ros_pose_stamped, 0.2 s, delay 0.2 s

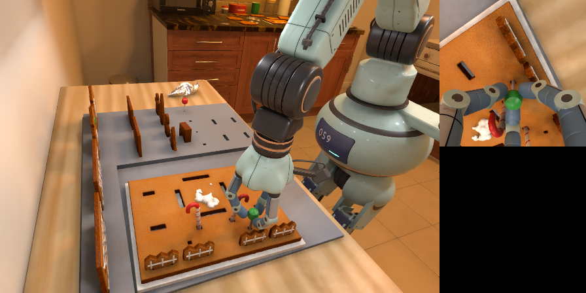R 480 222 71, 0 -1 -100, 88 47 -1, 17, tips 0 -15 146, 14 8 146, -15 9 146. Base. Camera 706 514 447, -36 -75 -55, -92 37 10
pose: {position: {x: 0.4803, y: 0.2222, z: 0.0710}, orientation: {x: 0.515, y: 0.857, z: -0.006, w: 0.003}}
gripper: {position: 0.0167}
thumb: {thumb_x: 0.0000, thumb_y: -0.0152, thumb_z: 0.1461}
index: {index_x: 0.0141, index_y: 0.0081, index_z: 0.1460}
middle: {middle_x: -0.0152, middle_y: 0.0089, middle_z: 0.1457}
base: {forward: 0.0000, left: 0.0000, turn_left: 0.000}

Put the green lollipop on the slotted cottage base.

gripper: {position: 0.0449}
thumb: {thumb_x: 0.0000, thumb_y: -0.0320, thumb_z: 0.1461}
index: {index_x: 0.0281, index_y: 0.0157, index_z: 0.1462}
middle: {middle_x: -0.0298, middle_y: 0.0166, middle_z: 0.1458}
base: {forward: -0.0001, left: 0.0000, turn_left: 0.000}
